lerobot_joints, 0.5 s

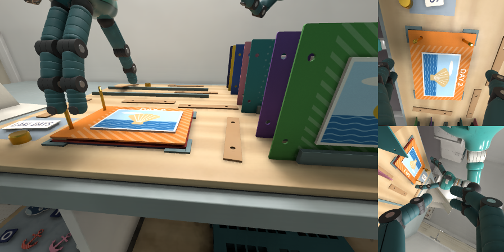R joints 122 38 -84 40 -10 108 64, 532 -3 1006, -69 65 -32, -45 -4 89, 28, tips 0 -23 145, 12 22 146, -12 22 146. L joints 135 84 -98 137 -78 74 85, 380 189 853, 2 -3 -100, 99 13 1, 126, tips 0 80 142, 12 -79 144, -12 -79 144. Torso joints 344. Base. Head 13 25. Camera 180 21 897, 88 21 -42, 23 -97 0
{"right_j1.pos": 122.0, "right_j2.pos": 38.3, "right_j3.pos": -84.0, "right_j4.pos": 39.8, "right_j5.pos": -9.8, "right_j6.pos": 107.5, "right_j7.pos": 64.2, "right_grip.pos": 22, "right_thumb_x.pos": 0.0, "right_thumb_y.pos": -22.9, "right_thumb_z.pos": 145.1, "right_index_x.pos": 11.5, "right_index_y.pos": 22.1, "right_index_z.pos": 146.5, "right_middle_x.pos": -11.5, "right_middle_y.pos": 21.7, "right_middle_z.pos": 146.2, "left_j1.pos": 134.9, "left_j2.pos": 83.9, "left_j3.pos": -97.6, "left_j4.pos": 136.6, "left_j5.pos": -77.9, "left_j6.pos": 73.6, "left_j7.pos": 85.4, "left_grip.pos": 100, "left_thumb_x.pos": 0.0, "left_thumb_y.pos": 80.4, "left_thumb_z.pos": 142.3, "left_index_x.pos": 11.5, "left_index_y.pos": -79.4, "left_index_z.pos": 143.6, "left_middle_x.pos": -11.5, "left_middle_y.pos": -78.8, "left_middle_z.pos": 143.9, "t1.pos": 344.0, "forward.pos": 0.0, "left.pos": 0.0, "turn_left.pos": 0.0, "pan.pos": 13.3, "tilt.pos": 24.9}

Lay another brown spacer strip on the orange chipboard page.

{"right_j1.pos": 122.0, "right_j2.pos": 38.3, "right_j3.pos": -84.0, "right_j4.pos": 39.8, "right_j5.pos": -9.8, "right_j6.pos": 107.5, "right_j7.pos": 64.2, "right_grip.pos": 22, "right_thumb_x.pos": 0.0, "right_thumb_y.pos": -22.8, "right_thumb_z.pos": 145.2, "right_index_x.pos": 11.5, "right_index_y.pos": 22.2, "right_index_z.pos": 146.4, "right_middle_x.pos": -11.5, "right_middle_y.pos": 21.3, "right_middle_z.pos": 146.1, "left_j1.pos": 137.5, "left_j2.pos": 84.8, "left_j3.pos": -94.9, "left_j4.pos": 135.2, "left_j5.pos": -72.6, "left_j6.pos": 77.1, "left_j7.pos": 83.7, "left_grip.pos": 100, "left_thumb_x.pos": 0.0, "left_thumb_y.pos": 80.3, "left_thumb_z.pos": 142.3, "left_index_x.pos": 11.5, "left_index_y.pos": -79.1, "left_index_z.pos": 143.2, "left_middle_x.pos": -11.5, "left_middle_y.pos": -78.9, "left_middle_z.pos": 143.8, "t1.pos": 343.9, "forward.pos": 0.0, "left.pos": 0.0, "turn_left.pos": 0.0, "pan.pos": 13.3, "tilt.pos": 24.9}
